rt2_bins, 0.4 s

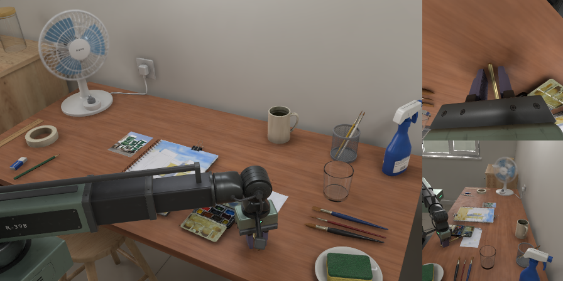R 412 -511 13, 0 0 -100, -65 76 0, 23. Camera -287 -833 839, 71 44 -56, 49 -87 -6

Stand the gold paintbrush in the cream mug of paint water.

0 128 128 128 128 128 128 214
